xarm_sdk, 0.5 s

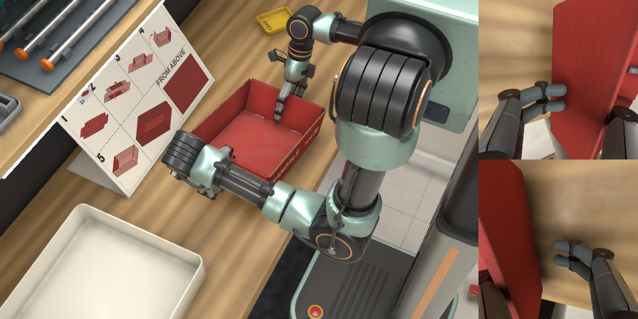R 377 -163 25, 2 27 -96, -4 -96 -27, 54, tips 0 -71 142, 12 0 137, -12 0 136. L 391 166 113, -2 -40 -92, -4 -91 40, 16, tips 0 35 141, 12 2 127, -12 2 127. Base. Camera -25 732 1202, 31 -48 -82, -88 -47 -5
right.set_servo_cartesian([377.0, -163.0, 24.7, -164.6, -0.2, -2.6])
right.set_gripper_position(364)
right.move_thumb(0.0, -70.8, 141.9)
right.move_index(11.5, 0.4, 136.7)
right.move_middle(-11.5, 0.2, 136.2)
left.set_servo_cartesian([391.2, 166.0, 113.0, 156.3, 0.2, -2.7])
left.set_gripper_position(106)
left.move_thumb(0.0, 34.5, 141.2)
left.move_index(11.5, 1.8, 126.5)
left.move_middle(-11.5, 1.8, 126.6)
base.move(0.0, 0.0, 0.0)

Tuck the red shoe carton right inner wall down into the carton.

right.set_servo_cartesian([376.2, -169.1, 22.7, -164.9, -0.1, -2.6])
right.set_gripper_position(208)
right.move_thumb(0.0, -46.0, 146.0)
right.move_index(11.5, 0.8, 136.6)
right.move_middle(-11.5, 1.3, 136.9)
left.set_servo_cartesian([393.4, 185.4, 119.1, 152.7, 0.3, -2.7])
left.set_gripper_position(19)
left.move_thumb(0.0, 25.7, 137.8)
left.move_index(11.5, 3.6, 126.3)
left.move_middle(-11.5, 3.4, 126.3)
